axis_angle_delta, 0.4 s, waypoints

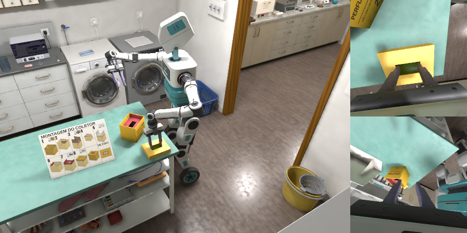R 497 -58 260, -16 66 -73, -88 -42 -20, 50. L 370 473 34, -3 20 -98, -99 -16 0, 61. Base. Camera 687 1789 1348, -26 -75 -61, -95 32 1

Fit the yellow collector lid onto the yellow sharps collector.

right position: 0.0 0.0 0.0
left position: 0.9 -1.9 7.1; rotation: -0.13 -0.03 0.99 4.6; gripper: 7.0
base: 0.0 0.0 0.0
